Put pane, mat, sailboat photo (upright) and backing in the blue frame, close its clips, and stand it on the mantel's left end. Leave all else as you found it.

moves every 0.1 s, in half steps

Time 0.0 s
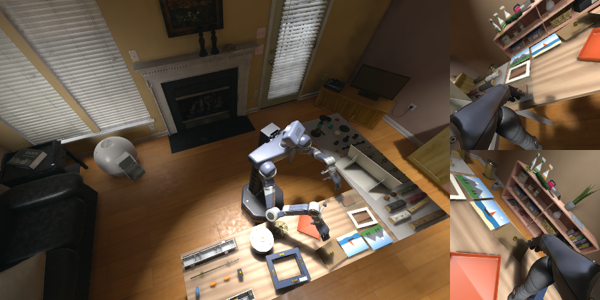C552 R656848336500600500563500422096t515488623i521606624m504606625r487607622l472604602e579847364 L714862430500600500437500578096t515512623i521394624m504394625r487393622l472396602e702859512

R498498501 L498498501
R498494501 L498492501
R498480501e502482499 L498480501e502480499
R498464501e500464500 L498464501e500464500
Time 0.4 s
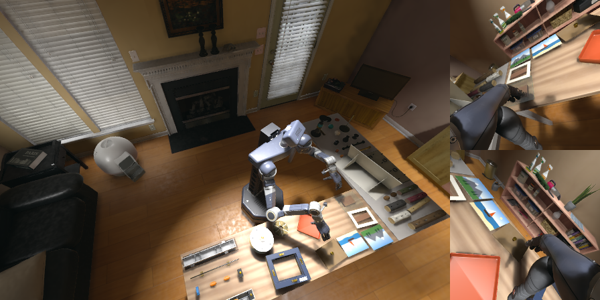C552 R656845336500600500563500422096t515488623i521606624m504606625r487607622l472604602e580845364 L714859430500600500437500578096t515512623i521394624m504394625r487393622l472396602e702857512

R497454503e500456500 L499456503e499456498
R497458503e500460500 L496458502e499460498
R498468501e499466503 L498468501e496466500
R500484500 L498484501
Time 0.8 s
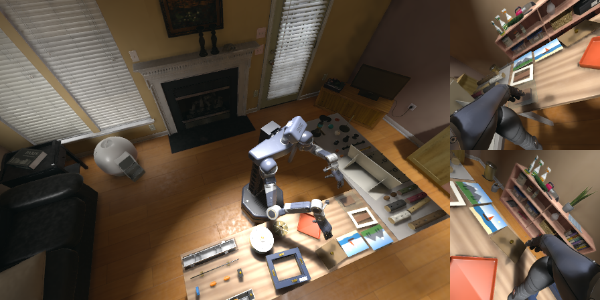C552 R656837336500600500563500422096t515488623i521606624m504606625r487607622l472604602e579836364 L714851430500600500437500578096t515512623i521394624m504394625r487393622l472396602e702849512

R498496501
hold
hold
hold
B501500499
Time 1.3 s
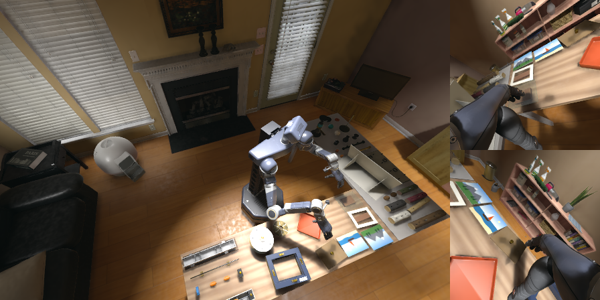C552 R656837336500600500563500422096t515488623i521606624m504606625r487607622l472604602e579836364 L714851430500600500437500578096t515512623i521394624m504394625r487393622l472396602e702848512

B507496490
B518490473
B529484458
B533482453
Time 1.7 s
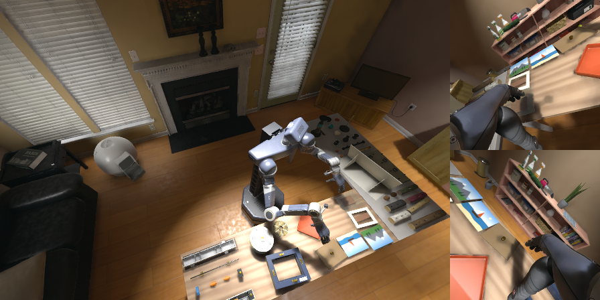C552 R647837325500600499557500418096t515488623i521606624m504606625r487607622l472604602e573836358 L711851415499600499443501582096t515512623i521394624m504394625r487393622l472396602e706848497

B528484461
B516491477
hold
hold
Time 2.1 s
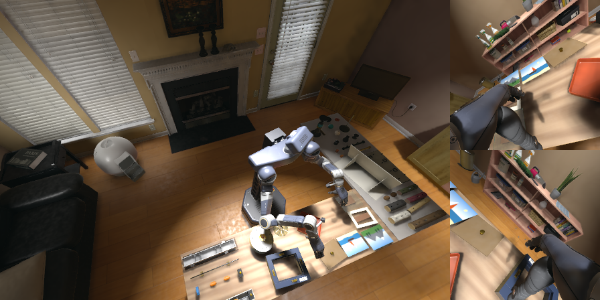C552 R636838310500600501550501413096t515488623i521606624m504606625r487607622l472604602e565836351 L707851395500600501450499586096t515512623i521394624m504394625r487393622l472396602e708848479

hold
hold
hold
hold
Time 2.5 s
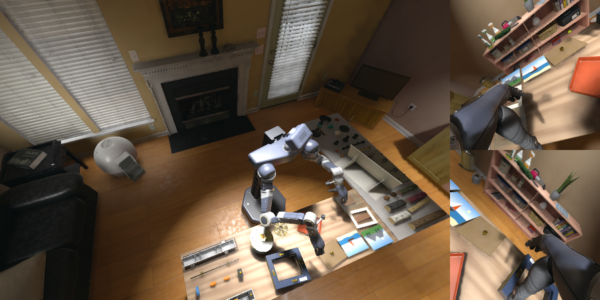C552 R637838312500600500550500414096t515488623i521606624m504606625r487607622l472604602e565836351 L708852397499600500449500586096t515512623i521394624m504394625r487393622l472396602e708848480

R496498502
hold
hold
R496502502t500501500i500499500m500499500r500499500
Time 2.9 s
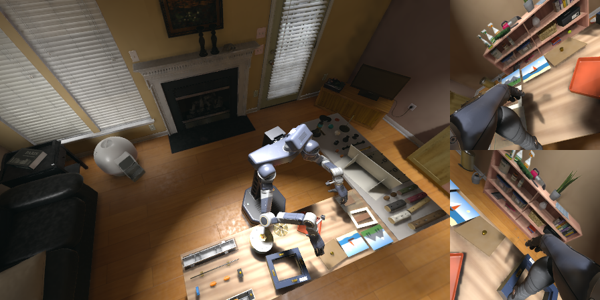C552 R637837312500600500550500414096t515488623i521606624m504606625r487607622l472604602e565836351 L708851397500600500449500586096t515512623i521394624m504394625r487393622l472396602e708848480

R488514499500504500500t500509501i500491501m500491500r500491500l500493504
R476530496500508500500t500512501i500487501m500488500r500488500l500491505
R458554495500512500500t500515501i500487501m500488500r500488500l501491504
R445574494500518500500t500513500i500488500m500488500r500488500l501490504
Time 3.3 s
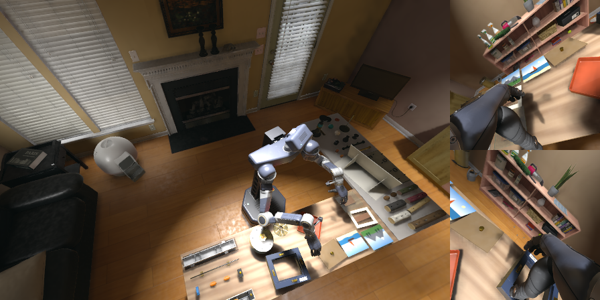C552 R632844311500600500546500411078t515501624i521592626m504594625r488594622l472595607e561841355 L708851397499600500449500586096t515512623i521394624m504394625r487393622l472396602e708848480

R439582492500520500500t500512500i500489500m500488500r500488500l500492502
R437584491500520500500t500506500i500491500m500489500r500489500l500491501
R437584491500520500500t500505500i500496500m500495500r500495500l500495500e462550561
R439580492498520501500m500499500r500497500l500496500e468544561
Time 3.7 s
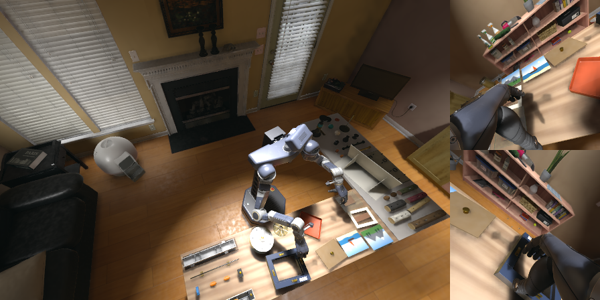C552 R618863309500600501531500405054t515512624i521580626m504581625r488581622l473584609e553854368 L708851397500600500449500586096t515512623i521394624m504394625r487393622l472396602e708848480

R451564494498516501500t501517498i500492499m500497499e479534551
R465546496500510500500t500503500i500497500m500498500
R482522499500506500500t500497500i500501500
R494506501
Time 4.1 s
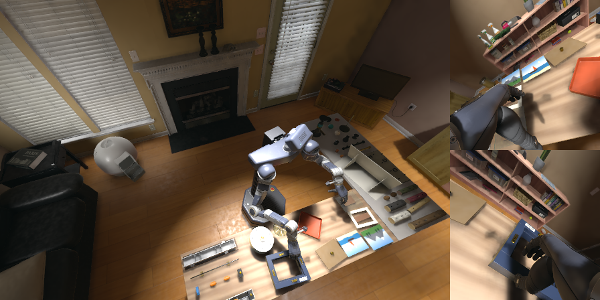C552 R610874308500600500523500403045t515518624i521577625m504579625r488580622l472582609e550859376 L708851397500600500449500586096t515512623i521394624m504394625r487393622l472396602e708848480

hold
hold
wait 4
R499496503
hold
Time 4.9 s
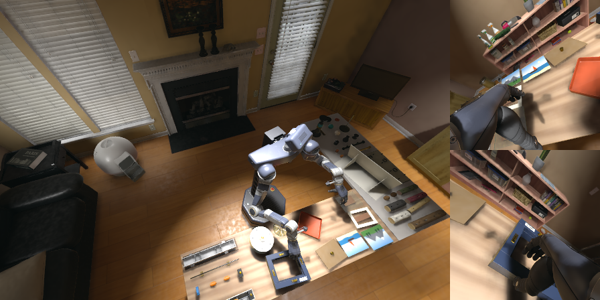C552 R610873308500600500523500403050t515514624i521579625m504579625r488580622l472582609e550859376 L708851397500600500449500586096t515512623i521394624m504394625r487393622l472396602e708848480

R498498501
hold
R498500501
R499508503
R499518503
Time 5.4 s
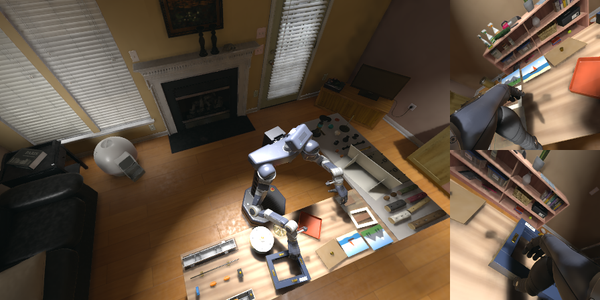C552 R610875308500600500523500403050t515514624i521579625m504579625r488580622l472582609e550859377 L708851397500600500449500586096t515512623i521394624m504394625r487393622l472396602e708848480

R499528503
R498536501
R498534501
R498524501
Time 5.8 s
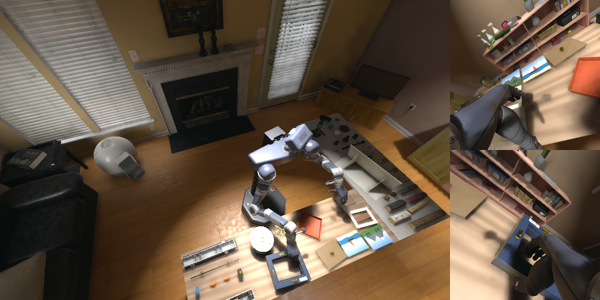C552 R610882308500600500523500403050t515514624i521579625m504579625r488580622l472582609e550862381 L708851397500600500449500586096t515512623i521394624m504394625r487393622l472396602e708848480

R499514503
hold
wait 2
Rt500505500i500495500m500495500r500495500l500495500
hold
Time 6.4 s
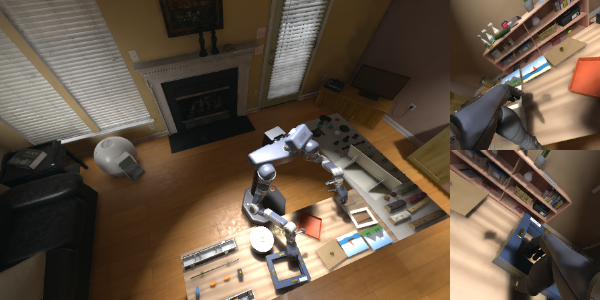C552 R610883308500600500523500403048t515515624i521578625m504578625r488579622l472581609e550862382 L708851397500600500449500586096t515512623i521394624m504394625r487393622l472396602e708848480

Rt500505500i500495500m500495500r500495500l500495500
Rt500504500i500495500m500495500r500495500l500495500
Ri500495500m500495500r500495500l500495500
Rt500503500i500495500m500495500r500495500l500495500
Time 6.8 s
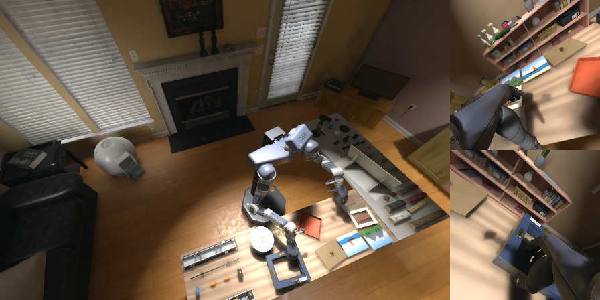C552 R610883308500600500523500403035t515521624i521571626m504571625r488572622l472574609e550862382 L708851397500600500449500586096t515512623i521394624m504394625r487393622l472396602e708848480

Rt500504500i500499500m500498500r500495500l500495500
Ri500501500m500501500r500495500l500495500
Rt500504500r500497500l500495500
Rt500504499i500496499m500498499
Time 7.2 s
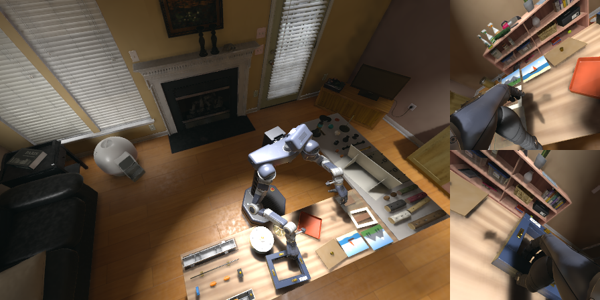C552 R610883308500600500523500403032t515524624i521571626m504571626r487568622l472567609e550862382 L708851397500600500449500586096t515512623i521394624m504394625r487393622l472396602e708848480

Rt501514497i500490498m500494499r500497499
Rt502522493i500487497m500492498r500495499
R503498503t502524492i499488497r500495498
R511498506t502525492i499487497m500493498l500498500
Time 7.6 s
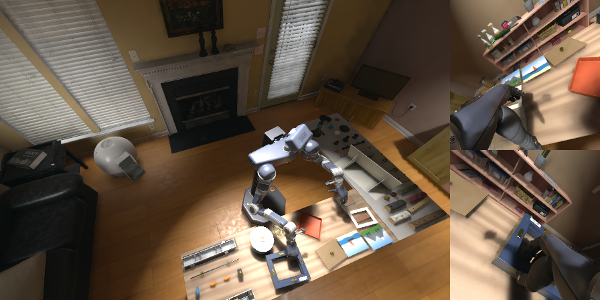C552 R611883308500600500523500403027t516526624i521567625m504568625r487567622l472566609e550862382 L708851397500600500449500586096t515512623i521394624m504394625r487393622l472396602e708848480

R524498509
R535498515i500486496
R545498521r501497499
R545498526e515494484
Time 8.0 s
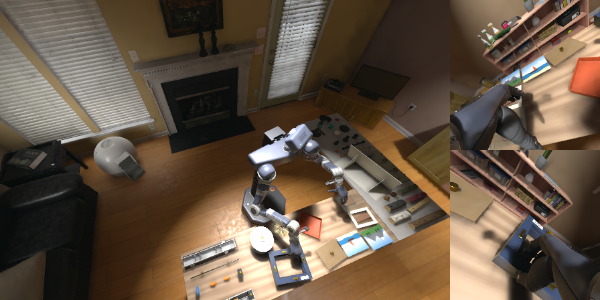C552 R618883311500600500522500403026t517526624i521568625m504567625r487566621l472564609e553862380 L708851397500600500449500586096t515512623i521394624m504394625r487393622l472396602e708848480

R542498529t499524492e514496487
R538498535e515500493
R533498540
R532498541
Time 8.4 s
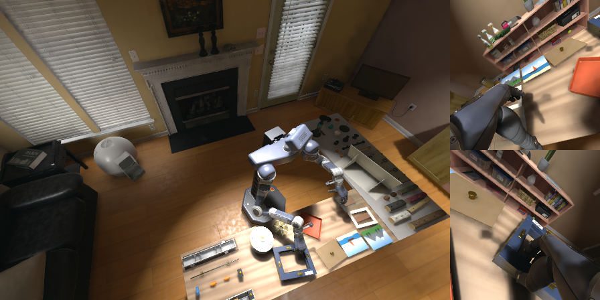C552 R626883318500600500522500403026t517526624i521568625m504567625r488566621l472564609e556862379 L708851397500600500449500586096t515512623i521394624m504394625r487393622l472396602e709848480

R527498536
R521498528
R512498517
R503498507t498524493r500498500
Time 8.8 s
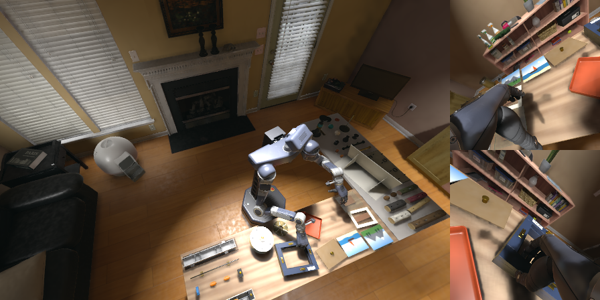C552 R631883323500600500522500403026t517526624i521568625m504567625r488566621l472564609e559862379 L708851397500600500449500586096t515512623i521394624m504394625r487393622l472396602e709848480

hold
hold
hold
hold
Li501500500r500508501l500501501
